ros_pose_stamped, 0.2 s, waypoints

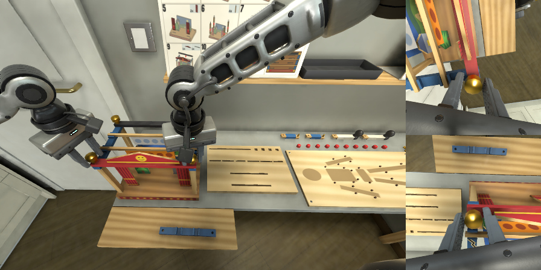R 360 -9 243, 0 0 -100, -12 99 0, 32. L 397 258 244, -1 0 -100, -86 51 1, 32. Base. Head -7 47. Camera 119 -10 593, 68 -8 -73, -12 -99 0
right_pose: {position: {x: 0.3600, y: -0.0094, z: 0.2435}, orientation: {x: 0.059, y: -0.998, z: -0.001, w: 0.001}}
right_gripper: {position: 0.0319}
left_pose: {position: {x: 0.3966, y: 0.2583, z: 0.2439}, orientation: {x: 0.495, y: -0.869, z: -0.002, w: 0.003}}
left_gripper: {position: 0.0319}
base: {forward: 0.0000, left: 0.0000, turn_left: 0.000}
head: {pan: -0.121, tilt: 0.821}

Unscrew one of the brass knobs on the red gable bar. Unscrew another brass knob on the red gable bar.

right_pose: {position: {x: 0.3600, y: -0.0094, z: 0.2435}, orientation: {x: -0.176, y: -0.984, z: -0.001, w: 0.001}}
left_pose: {position: {x: 0.3966, y: 0.2582, z: 0.2439}, orientation: {x: 0.278, y: -0.961, z: -0.002, w: 0.002}}
base: {forward: -0.0001, left: 0.0001, turn_left: 0.000}
